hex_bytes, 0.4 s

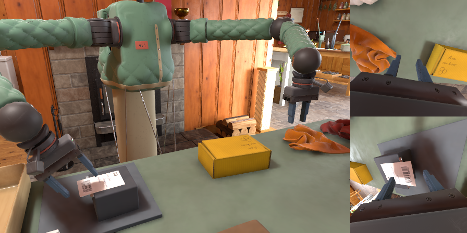R -252 365 535, 42 88 21, -79 47 -39, 74. L 438 308 829, 0 100 0, -96 0 -27, 41. Base. Camera 470, 0 33 94, 100 1 0

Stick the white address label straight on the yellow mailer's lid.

7FE72187B80080080052B800800800800800800A02800800800
